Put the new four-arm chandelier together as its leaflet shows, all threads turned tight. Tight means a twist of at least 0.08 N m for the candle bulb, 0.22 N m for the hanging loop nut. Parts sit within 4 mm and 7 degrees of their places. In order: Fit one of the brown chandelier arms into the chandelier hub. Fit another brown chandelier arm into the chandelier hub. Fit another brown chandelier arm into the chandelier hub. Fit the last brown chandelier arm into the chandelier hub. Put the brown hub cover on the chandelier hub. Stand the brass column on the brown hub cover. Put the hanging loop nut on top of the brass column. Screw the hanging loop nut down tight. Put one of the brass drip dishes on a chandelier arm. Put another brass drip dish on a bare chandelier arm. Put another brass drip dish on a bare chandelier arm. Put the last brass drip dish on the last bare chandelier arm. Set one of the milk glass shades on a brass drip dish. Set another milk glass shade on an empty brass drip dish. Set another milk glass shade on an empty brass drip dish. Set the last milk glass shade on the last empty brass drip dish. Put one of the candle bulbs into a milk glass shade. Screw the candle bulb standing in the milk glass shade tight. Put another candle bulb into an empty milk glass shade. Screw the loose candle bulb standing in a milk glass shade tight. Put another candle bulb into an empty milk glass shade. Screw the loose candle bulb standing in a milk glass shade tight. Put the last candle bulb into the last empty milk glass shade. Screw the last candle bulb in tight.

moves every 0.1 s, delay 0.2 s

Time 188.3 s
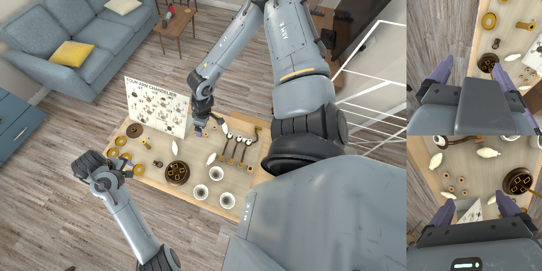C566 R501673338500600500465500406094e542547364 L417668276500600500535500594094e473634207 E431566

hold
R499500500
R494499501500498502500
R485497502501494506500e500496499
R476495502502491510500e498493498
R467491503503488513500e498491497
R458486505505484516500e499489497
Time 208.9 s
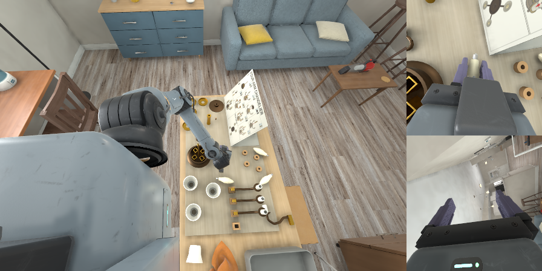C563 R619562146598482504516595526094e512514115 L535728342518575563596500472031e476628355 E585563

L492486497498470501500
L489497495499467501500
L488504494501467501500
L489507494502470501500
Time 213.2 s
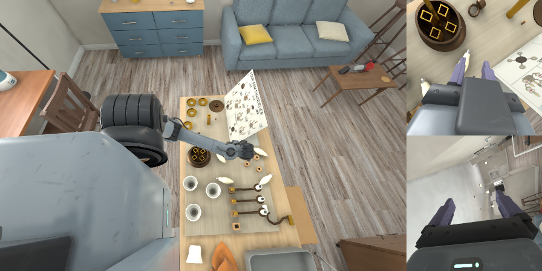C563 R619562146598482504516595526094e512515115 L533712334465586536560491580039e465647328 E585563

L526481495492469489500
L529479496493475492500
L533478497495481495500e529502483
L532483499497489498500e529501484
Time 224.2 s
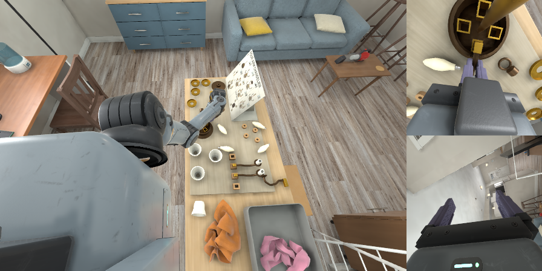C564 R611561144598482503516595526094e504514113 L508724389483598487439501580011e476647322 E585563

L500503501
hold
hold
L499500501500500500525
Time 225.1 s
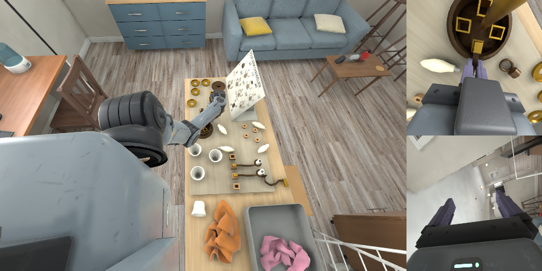C564 R615561145598482503516595526094e507514115 L511727391483598486439501579011e481646324 E585563

hold
hold
L500491500
L500476500
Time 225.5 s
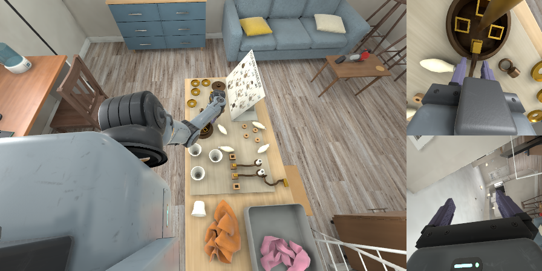C564 R615561145598482503516595526094e507514115 L511726391483598487439500580036e481646324 E585563

L504463493500501500500
L511457480500502500500
L520465464500505500500
L527481452499509500500e484508481
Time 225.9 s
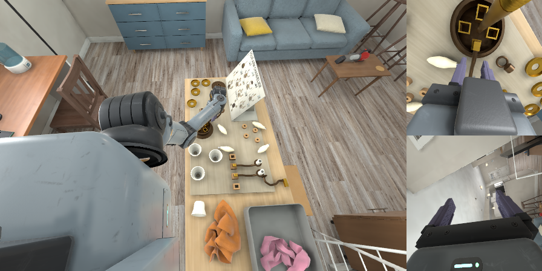C564 R615561145598482503516595526094e507514115 L511717390483598487440500580036e476647323 E585563

L531492445499513500500
L532496443500516500500
L531497444500518500500
L531497445499519501500
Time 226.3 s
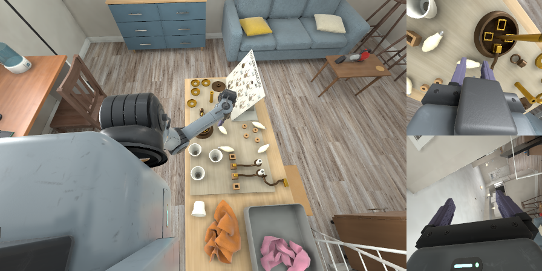C564 R615561145598482503516595526094e507514115 L522706371482598490451500587036e468651316 E585563

L532497445499518501500
L532497445499517501500
L531497446499515501500
L530497449499511500500
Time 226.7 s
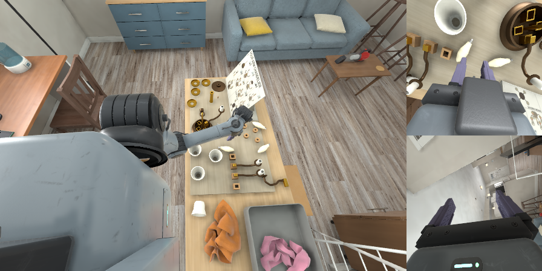C564 R615561145598482503516595526094e507514115 L536705347479598496477499597036e468652312 E585563

L527499453500507500500
L523502459500504500500
L518506468
L513510477
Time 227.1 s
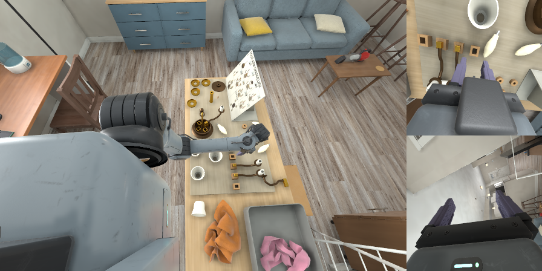C564 R615561145598482503516595526094e507514115 L549704324477597500494499600036e474652310 E585563

L508510486
L503505494
hold
hold
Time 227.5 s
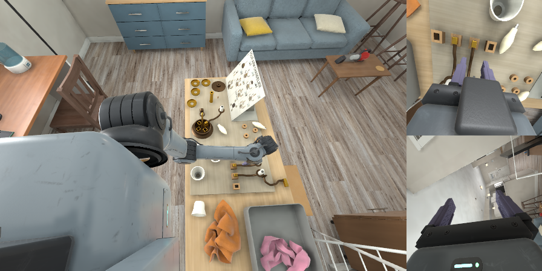C564 R615561145598482503516595526094e507514115 L555707313477597500496499600036e480651305 E585563

L500512500
L500525500
L500531499
L500530500
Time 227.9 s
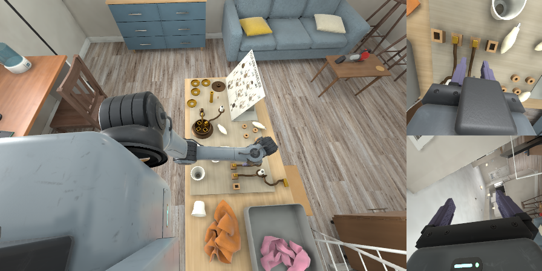C564 R615561145598482503516595526094e507514115 L555710313477597500496500600036e480651304 E585563

L500529500
L499526500
L500521500
L501515501
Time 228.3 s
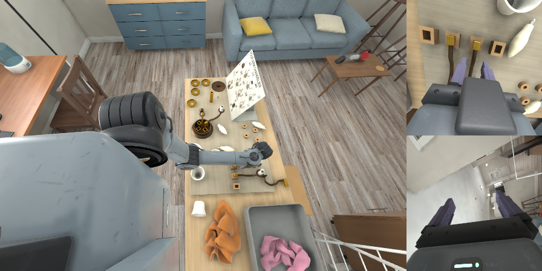C564 R615561145598482503516595526094e507514115 L555723313477597499496500600036e483651299 E585563

L501508500
hold
hold
hold
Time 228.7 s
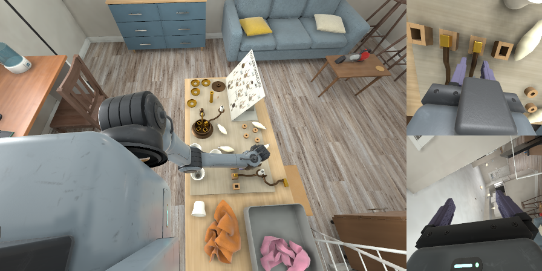C564 R615561145598482503516595526094e507514115 L555730313477597499496500600036e485651297 E585563

hold
hold
L500501500
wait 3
L500500500500500500464
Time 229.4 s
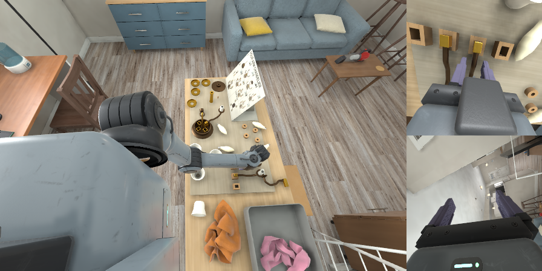C564 R615561145598482503516595526094e507514115 L555730313477597499496500600036e485651297 E585563

hold
hold
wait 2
L500500500
L500491500
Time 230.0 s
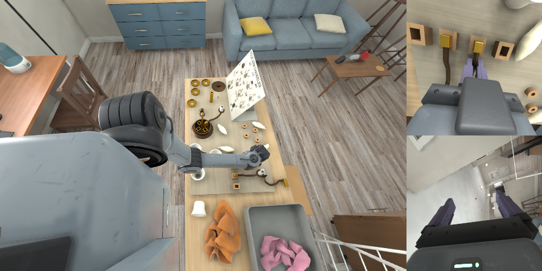C564 R615561145598482503516595526094e507514115 L555730313477597499496500600011e485651297 E585563

L500476500
L496461505500502500500
L490451511499505500500e478502520
L479458523499511499500
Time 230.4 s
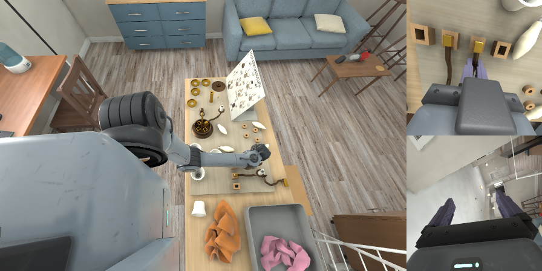C564 R611561144598482503516595526094e503514113 L552725311477597500496499600011e480651297 E585563

L467477536499519499500
L460494544499527499500
L460501545499532499500
L461502545500534499500
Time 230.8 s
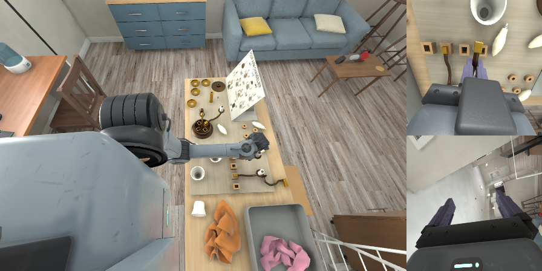C564 R615561145598482503516595526094e507514115 L547709323479598502514500599011e470653307 E585563

L460503545501534499500
L460503544501530500500
L461503543501524501500
L465504540501517500500
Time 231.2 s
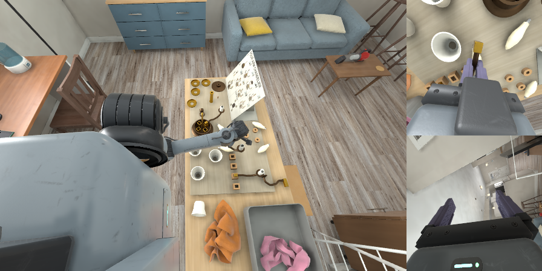C564 R615561145598482503516595526094e507514115 L529710343484598511560500580011e452652307 E585563

L470507534501509500500
L476510526
L483513519500501500500
L489511511
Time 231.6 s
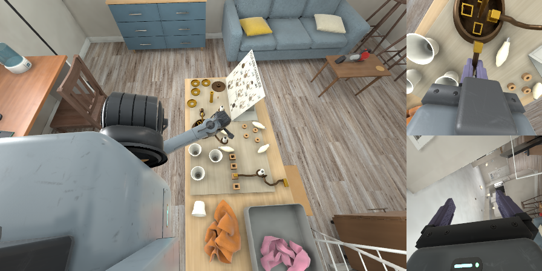C564 R614561145598482503516595526094e507514115 L513712360488598516579500561011e444651302 E585563

L496505503
hold
hold
hold
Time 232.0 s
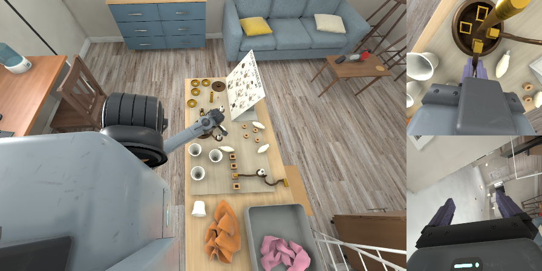C564 R615561145598482503516595526094e507514115 L508717365488598516580500560011e444652300 E585563

L500501500
L501503500
L501505500500500499500
L501505500
